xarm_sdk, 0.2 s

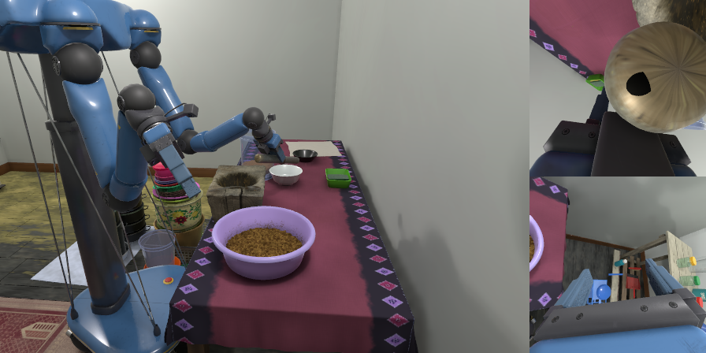R 453 -508 367, 60 -47 -65, 10 -76 64, 94. L 599 135 210, 36 50 -79, -84 55 -3, 31. Camera 667 -1120 638, -9 92 -38, 100 9 0
right.set_servo_cartesian([453.0, -507.9, 367.4, 135.1, -24.1, 29.3])
right.set_gripper_position(850)
left.set_servo_cartesian([598.6, 135.4, 209.6, -178.1, 38.0, -122.1])
left.set_gripper_position(276)

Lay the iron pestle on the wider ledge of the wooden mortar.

right.set_servo_cartesian([451.4, -508.1, 368.1, 135.0, -24.2, 29.3])
left.set_servo_cartesian([577.3, 142.4, 217.0, -177.7, 39.4, -129.9])
left.set_gripper_position(1)
